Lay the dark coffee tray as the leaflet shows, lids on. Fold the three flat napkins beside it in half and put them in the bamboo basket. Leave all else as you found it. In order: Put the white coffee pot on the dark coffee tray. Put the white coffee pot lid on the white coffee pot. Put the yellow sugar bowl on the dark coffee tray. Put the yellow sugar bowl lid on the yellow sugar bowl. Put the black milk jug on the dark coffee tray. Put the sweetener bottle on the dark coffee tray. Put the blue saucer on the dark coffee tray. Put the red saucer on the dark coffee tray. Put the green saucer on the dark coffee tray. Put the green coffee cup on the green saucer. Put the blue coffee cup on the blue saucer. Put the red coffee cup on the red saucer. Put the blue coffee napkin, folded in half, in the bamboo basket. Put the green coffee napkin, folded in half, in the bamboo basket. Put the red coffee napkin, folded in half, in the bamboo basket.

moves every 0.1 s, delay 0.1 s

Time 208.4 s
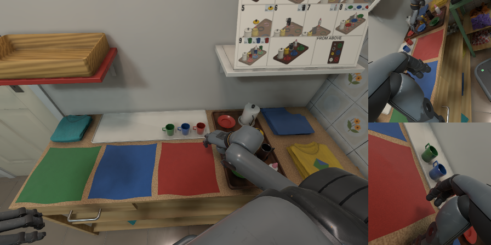C548 R530644343511599512432499573073t517502624i528591625m506591625r487541566e601602253 L408606255500600500421500439096t517513622i529394623m506393625r482393621e404591166 E472548

R481498510502482499500
R481499510502483500500
R481499510502483500500
R482498510502482500500
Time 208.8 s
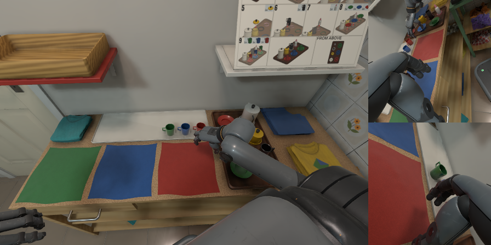C548 R522643348509598517415498553073t517502624i528592625m506592625r487541567e603600265 L408606255500600500421500439096t517513622i529394623m506393625r482393621e404591166 E472548

R482498510502482500500
R482498510502482500500
R481498510503482500500
R481499509503483500500
